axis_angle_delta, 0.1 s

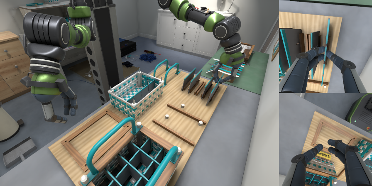R 403 -550 963, 0 0 -100, -49 87 0, 12, tips 0 -15 145, 12 14 147, -12 14 147. L 707 58 890, -9 0 -100, 100 0 -9, 0, tips 0 9 147, 12 -8 147, -12 -8 147. Base. Camera 758 -616 1273, -50 59 -64, 77 63 -3

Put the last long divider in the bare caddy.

right position: 0.0 0.0 0.0; gripper: 1.2; thumb: 0.0 -0.1 0.0; index: 0.0 0.0 0.0; middle: 0.0 0.0 0.0
left position: 0.0 -0.1 2.5; gripper: 0.0; thumb: 0.0 -1.0 -0.5; index: 0.0 0.6 -0.4; middle: 0.0 0.6 -0.4
base: 0.0 0.0 0.0
